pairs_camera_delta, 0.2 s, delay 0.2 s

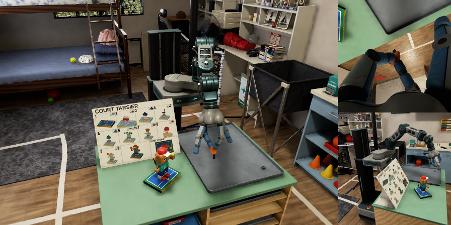R 187 140 1057, 9 99 11, 58 3 -81, 1, tips 0 -10 157, 104 0 153, 0 10 157, -98 0 156. Base. Camera 839, 0 -88 -47

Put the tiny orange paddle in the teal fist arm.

position x=-99 y=-1 z=-19 rotation rx=+2.1 ry=-7.9 rz=+2.3 grip=-1 thumb thumb_x=+0 thumb_y=+9 thumb_z=-5 index index_x=-6 index_y=+0 index_z=+3 middle middle_x=+0 middle_y=-14 middle_z=-8 ring ring_x=+0 ring_y=+0 ring_z=+0 | base forward=+0 left=+0 turn_left=+0.0
